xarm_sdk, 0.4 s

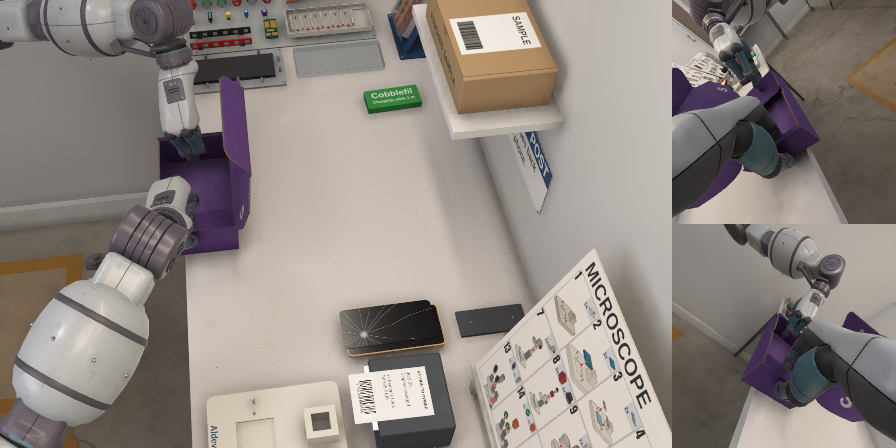R 766 14 65, 22 20 -96, 5 98 21, 9, tips 22 39 153, 23 82 154, 9 55 86. L 782 224 30, 19 3 -98, 0 100 3, 0, tips 23 -45 153, 25 -69 154, 8 -56 78. Base. Camera 893 -789 1132, 9 59 -81, 99 -15 0
right.set_servo_cartesian([766.3, 14.2, 65.1, 167.4, 11.8, 174.6])
right.set_gripper_position(63)
right.move_thumb(21.5, 38.8, 152.6)
right.move_index(23.0, 81.7, 154.1)
right.move_middle(9.1, 54.5, 85.6)
left.set_servo_cartesian([781.6, 224.0, 30.4, 178.4, 11.1, 179.6])
left.set_gripper_position(0)
left.move_thumb(23.0, -44.6, 152.9)
left.move_index(25.2, -68.7, 154.0)
left.move_middle(8.3, -56.5, 78.2)
base.move(0.0, 0.0, 0.0)

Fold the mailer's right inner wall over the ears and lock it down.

right.set_servo_cartesian([767.6, 16.2, 57.4, 174.7, 11.4, 175.0])
right.set_gripper_position(70)
right.move_thumb(22.5, 38.2, 152.7)
right.move_index(23.0, 82.5, 154.3)
right.move_middle(9.1, 54.6, 85.8)
left.set_servo_cartesian([782.0, 224.0, 29.3, 178.6, 11.0, 179.6])
left.move_thumb(25.6, -62.6, 146.9)
left.move_index(27.5, -54.6, 148.0)
left.move_middle(8.8, -55.9, 79.1)
base.move(0.0, 0.1, 0.0)
